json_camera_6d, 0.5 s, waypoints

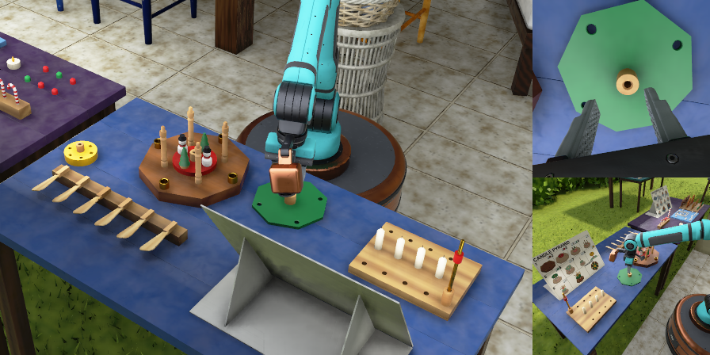R 51 10 1857, -5 78 62, 98 16 -12, 50. Camera 1230, 5 -78 -62
{"arm": {"position": [0.051, 0.010, 1.857], "rotation": [0.193, -0.599, 0.777, 0.980, 0.160, -0.120], "gripper": 0.050}}

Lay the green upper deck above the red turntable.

{"arm": {"position": [0.059, 0.023, 1.870], "rotation": [0.200, -0.603, 0.772, 0.979, 0.160, -0.129], "gripper": 0.050}}
